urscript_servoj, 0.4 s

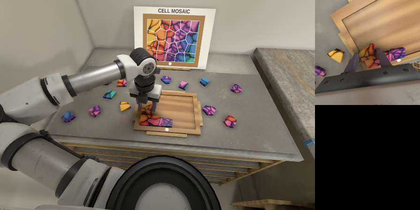R joints -79 99 87 131 81 86 -42, 592 82 65, 0 0 -100, -17 -99 0, 52. Torso joints 624. Base. Head 5 53. Camera 244 7 547, 60 5 -80, 9 -100 0
servoj([-1.3862, 1.7341, 1.5109, 2.2836, 1.4078, 1.5042, -0.7274])
rq_move(134)
set_torso([0.624])
set_base([0.000, 0.000, 0.0000])
set_head([0.0915, 0.9268])

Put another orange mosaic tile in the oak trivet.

servoj([-1.3860, 1.7294, 1.5227, 2.2848, 1.4191, 1.4987, -0.7282])
rq_move(145)
set_base([0.000, 0.000, 0.0002])
set_head([0.0887, 0.9255])
